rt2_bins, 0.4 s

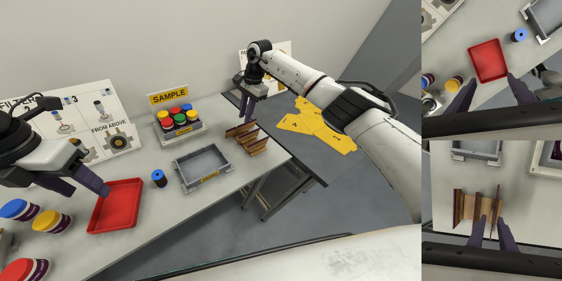R 612 -253 111, -1 0 -100, 95 32 -1, 28. L 335 260 178, 0 0 -100, -19 -98 0, 78. Base. Camera 148 -14 516, 65 -12 -75, -18 -98 0

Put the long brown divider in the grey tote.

0 133 131 113 127 128 127 199 128 128 128 128 128 128 100 128 128 128
